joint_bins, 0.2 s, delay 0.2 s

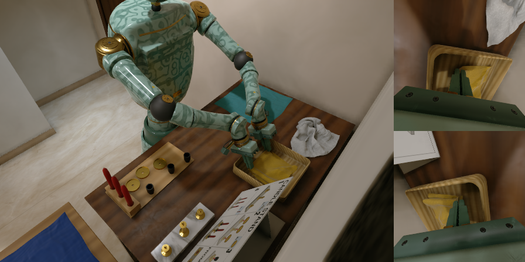R joints 83 8 -107 62 74 -63 -1, 635 -55 40, 46 0 -89, -89 2 -46, 2. L joints 66 11 -74 63 58 -78 -12, 640 77 39, 46 1 -89, 89 0 46, 2. Torso joints 313. Base. Camera 901 -651 897, -48 50 -72, 74 67 -2

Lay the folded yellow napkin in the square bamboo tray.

128 128 128 129 128 128 129 6 128 127 128 127 129 127 128 7 128 128 128 128
